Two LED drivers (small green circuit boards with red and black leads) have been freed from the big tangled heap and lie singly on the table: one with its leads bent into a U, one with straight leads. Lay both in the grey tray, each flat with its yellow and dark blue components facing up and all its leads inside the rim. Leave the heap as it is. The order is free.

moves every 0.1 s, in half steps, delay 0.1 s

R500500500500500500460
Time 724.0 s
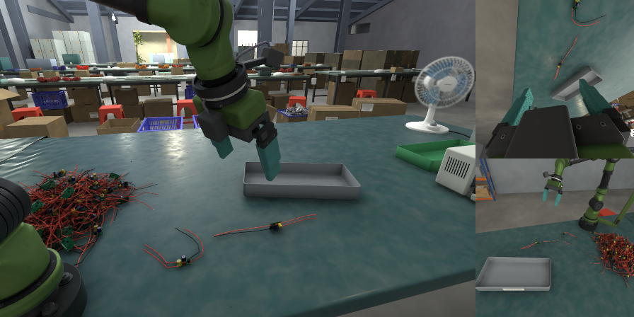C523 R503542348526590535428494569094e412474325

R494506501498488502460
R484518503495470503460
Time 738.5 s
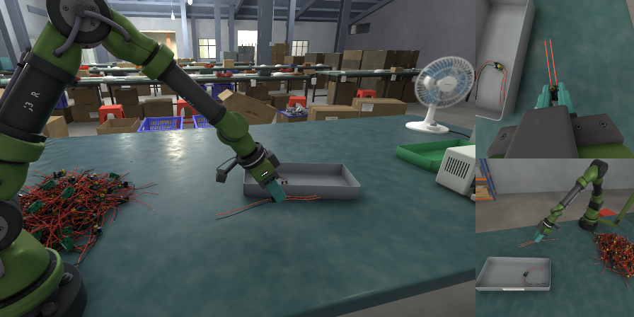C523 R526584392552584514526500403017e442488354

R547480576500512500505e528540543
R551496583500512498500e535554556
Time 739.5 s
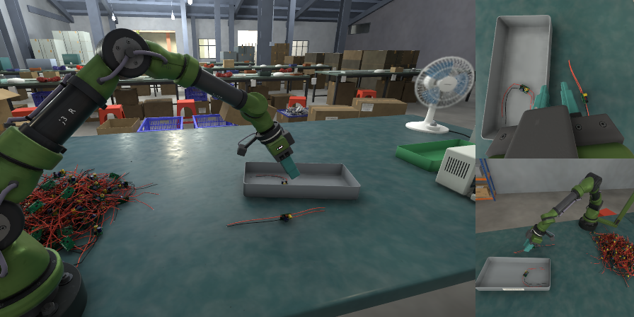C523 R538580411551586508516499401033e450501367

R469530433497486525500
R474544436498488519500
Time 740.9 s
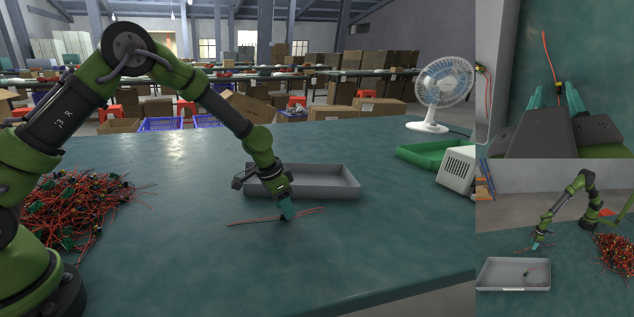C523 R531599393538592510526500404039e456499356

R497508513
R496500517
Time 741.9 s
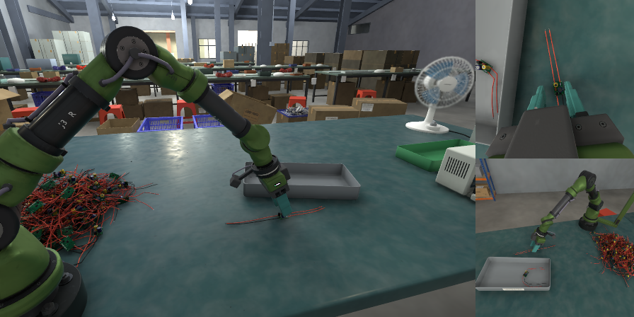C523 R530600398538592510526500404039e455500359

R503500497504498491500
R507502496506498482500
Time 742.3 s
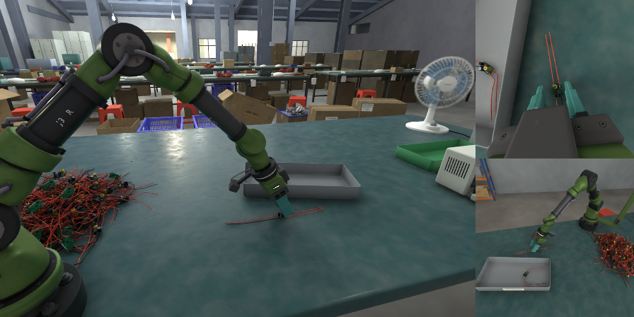C523 R531600397546588513527500404039e454499360

R505512497504500489500
R502520498501500496473
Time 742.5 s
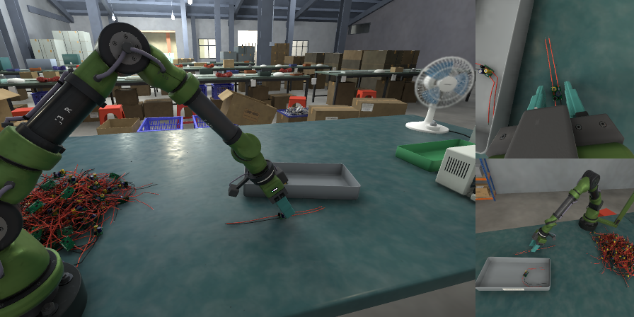C523 R532600397551585514527500404039e452499362

R502514498
R500506500
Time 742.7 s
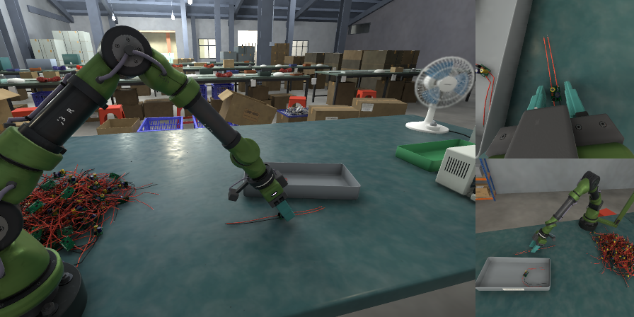C523 R532603397552584515527500404039e452500364

hold
hold
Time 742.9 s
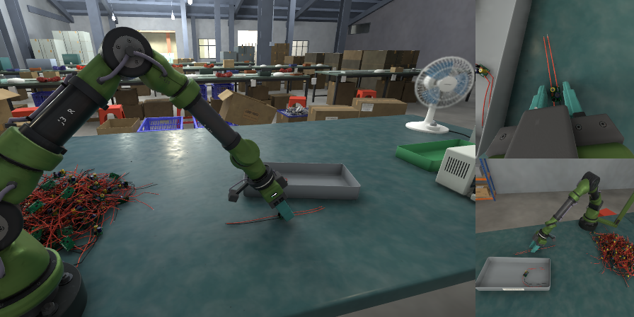C523 R532603397552584515527500404026e452501364

hold
hold
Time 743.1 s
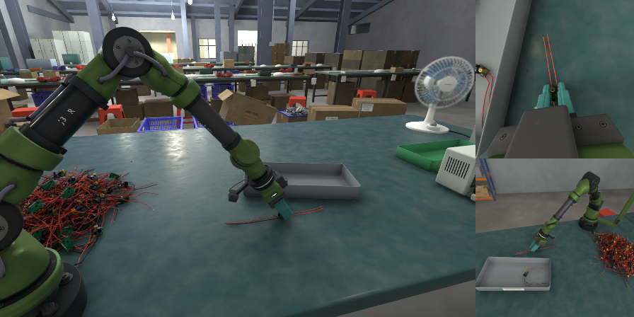C523 R532603397552584515527500404016e452501364

hold
R500500500500500500495
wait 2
R500482500
R500460502
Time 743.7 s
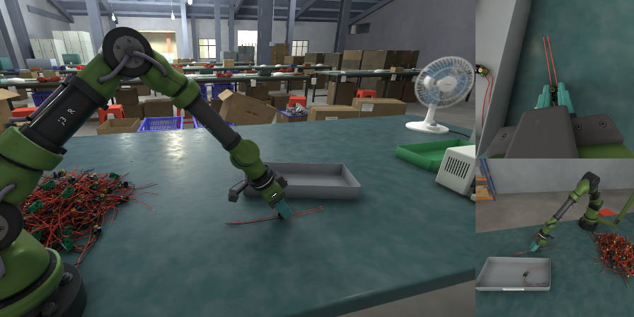C523 R532603397552584515527500404016e452501364

R503436505500502500500
R506422511500506500500
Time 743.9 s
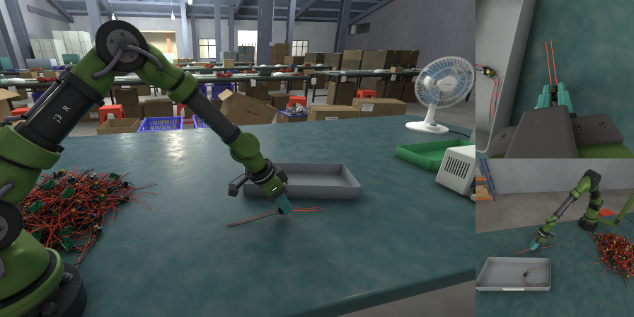C523 R532597397552584514527500404016e451498363

R514418526500508500500
R522426542498508500500
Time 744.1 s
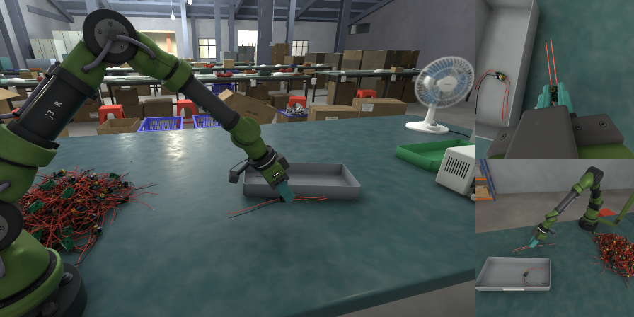C523 R533588398553584513524500403016e448495361

R532452563498510500500
R541480577500512498500
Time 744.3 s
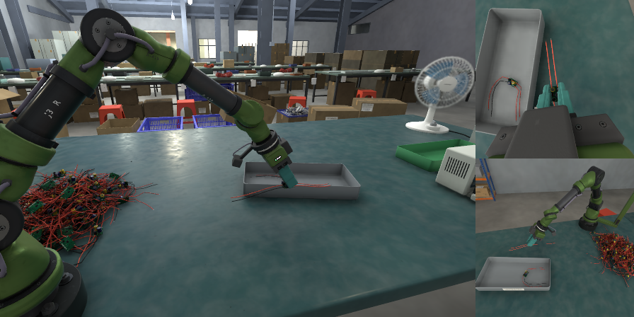C523 R536580404553584511521500402016e447495361

R545498584500512498500
R543502585500512498500
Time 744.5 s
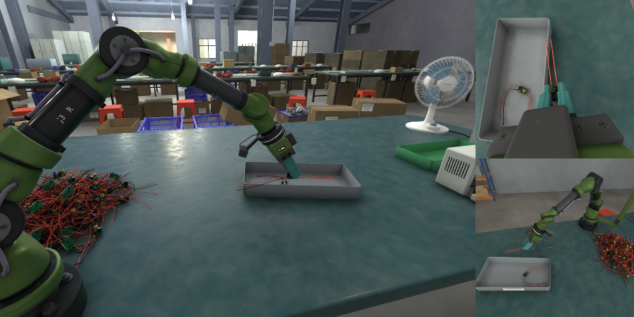C523 R541579413553584508516499401016e449500367

R539504573502512498500
R534506564502510498500
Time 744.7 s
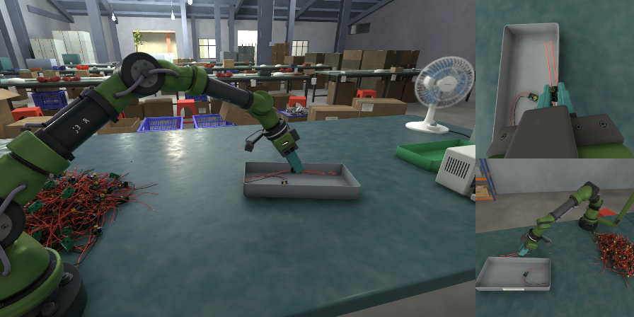C523 R545580422554584505511499401016e453510373

R527512549500506498500
R514524528500504498500
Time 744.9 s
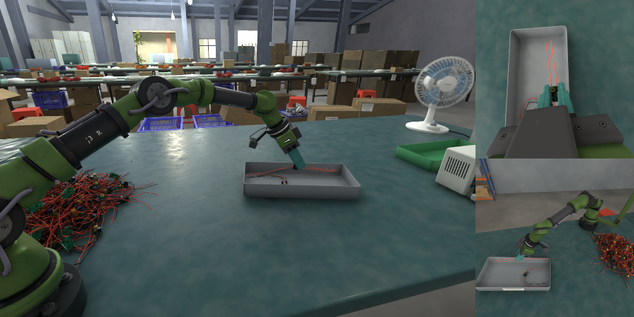C523 R548581428554584503508499400016e456520377

R506522511
R503510505
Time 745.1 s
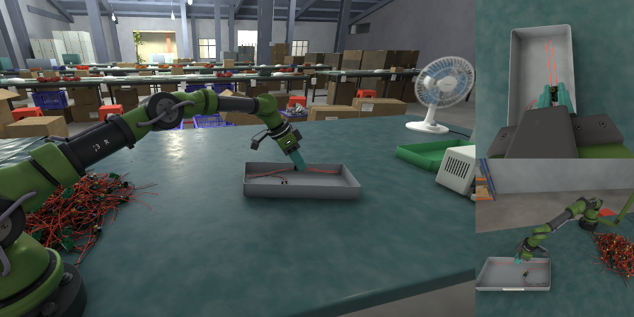C523 R549584430555584502506498400016e459528379

hold
R500500500
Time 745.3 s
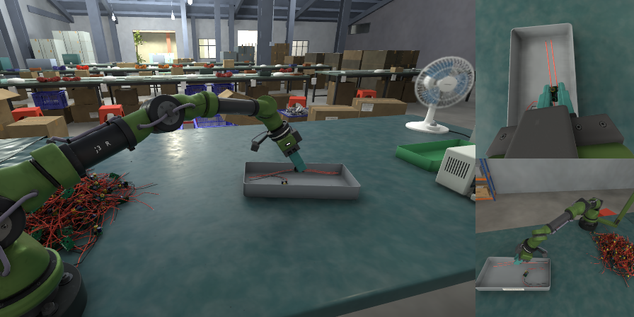C523 R550585431555584502506499400016e459529379

hold
hold
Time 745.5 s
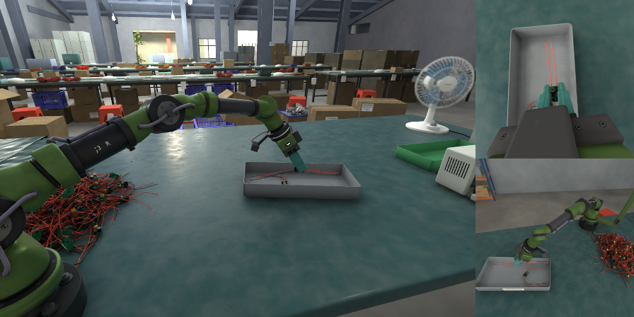C523 R550585431555583502506499400016e459529379

R504520499
R507542496
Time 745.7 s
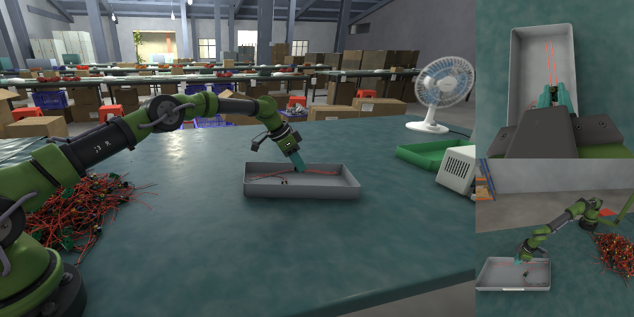C523 R550585431555583503506499400016e459529379

R505556497
R502558500
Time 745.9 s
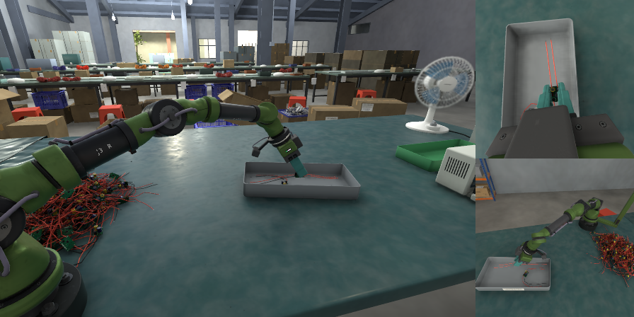C523 R551590430555583502506499400016e460531380

R500548500
R500534500
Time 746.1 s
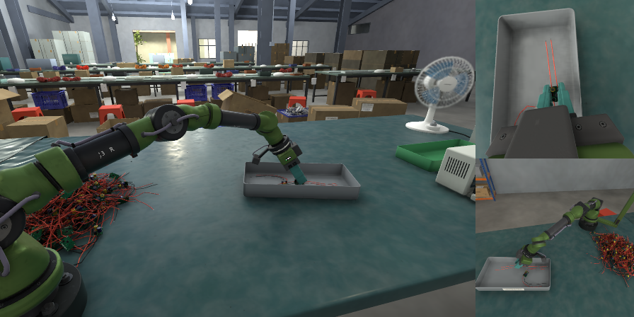C523 R551597430555584502506499400016e460534380

R500524500
R500520500500500500512
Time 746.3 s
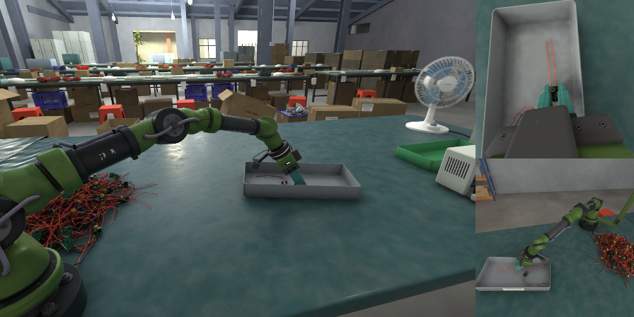C523 R551600430555584502506499400016e460536380

hold
R500502500
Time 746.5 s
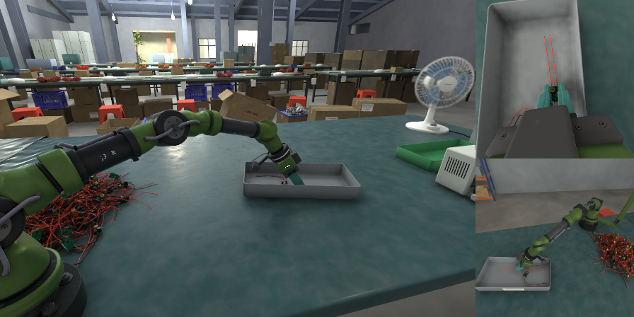C523 R551602430555584502506499400016e461537381

R500500500
hold
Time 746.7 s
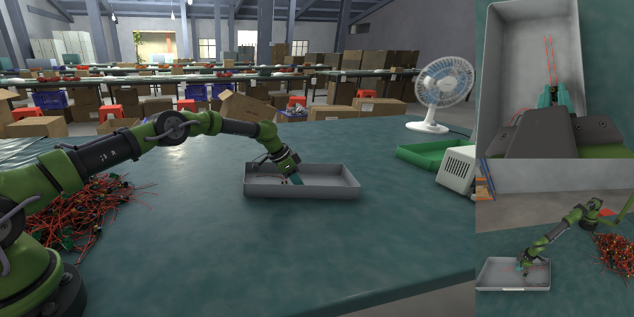C523 R551602430555583502506499400021e460537381

hold
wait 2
R500476500
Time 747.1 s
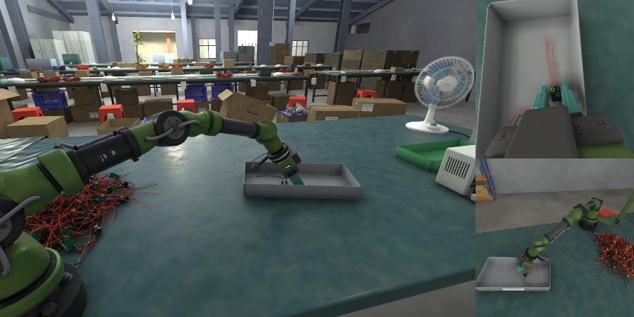C523 R551602430555583502506499400028e460537381

R500450500
R500424500
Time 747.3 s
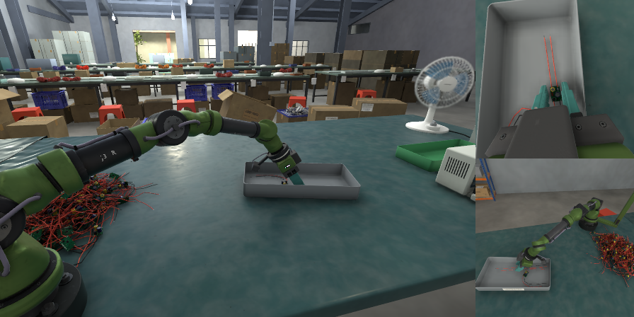C523 R551600430555584502506499400028e460536381

R496410499500498502540
R481404488501494506540
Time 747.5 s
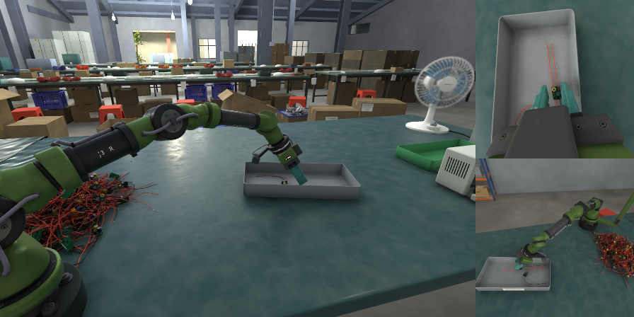C523 R551592430555583502507499400028e460532380

R464410475501488512540
R445428463498480519540
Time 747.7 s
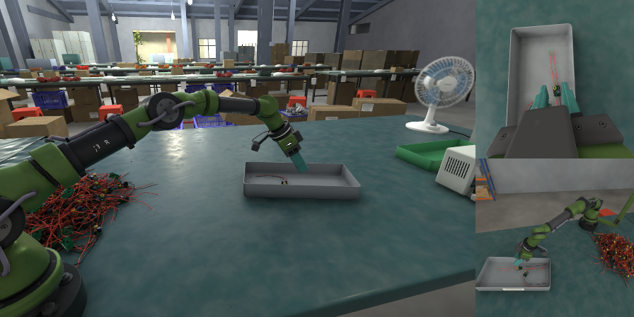C523 R549582429553584504509499400035e458525378

R431448456497476523540
R437466463496478519530
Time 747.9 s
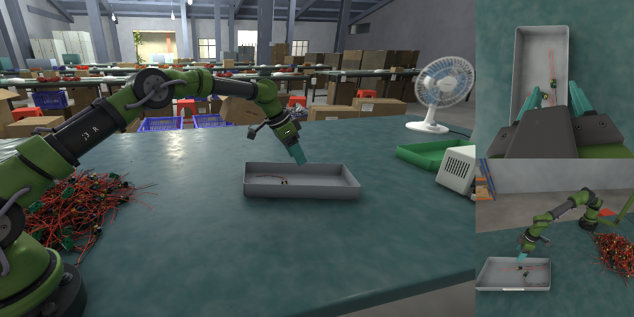C523 R543573425548588507516500401064e455513374

R455478473497484515500e488454462
R476490485498492509500
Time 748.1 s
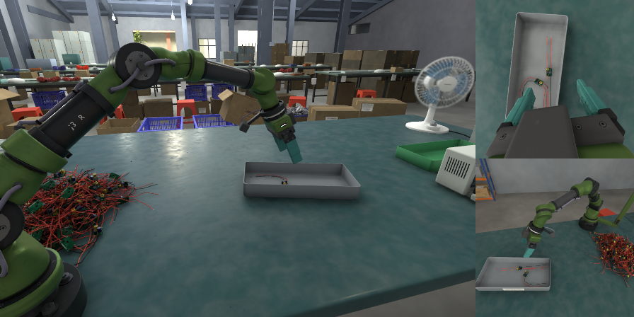C523 R536569421540591510524500403093e452504369

hold
hold
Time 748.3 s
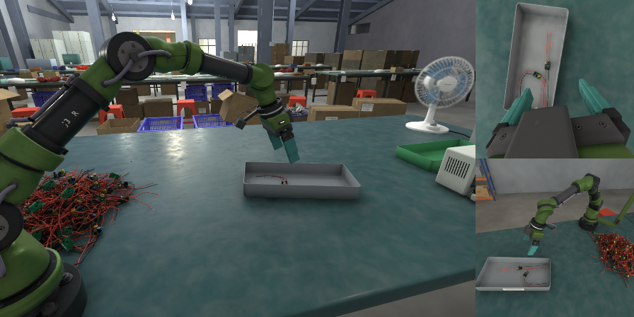C523 R533567419537592511528500404094e452502366

hold
hold
hold
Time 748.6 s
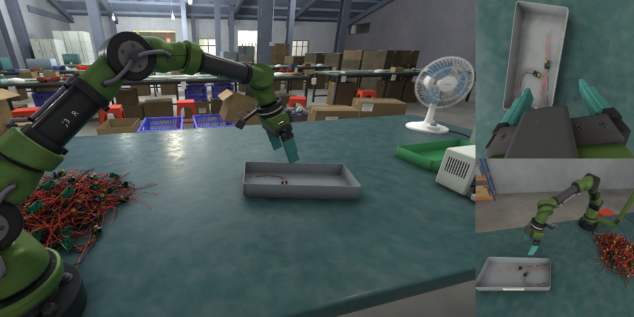C523 R533567419537592511528500404094e452502366

R500500498
hold
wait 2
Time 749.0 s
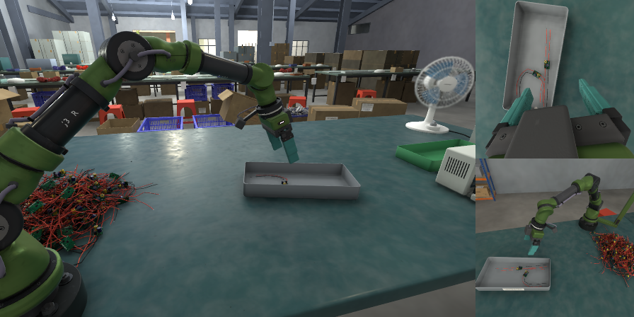C523 R533567419537592511528500404094e452502366

hold
hold
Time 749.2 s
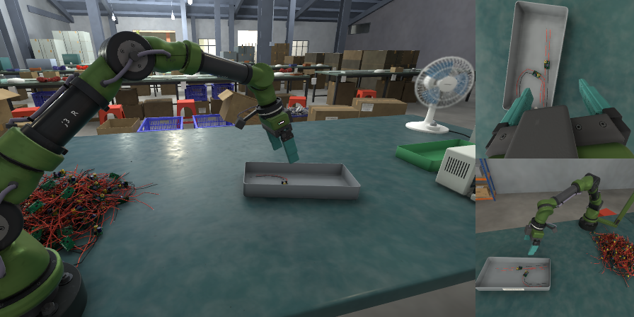C523 R533567419537592511528500404094e452502366

hold
hold
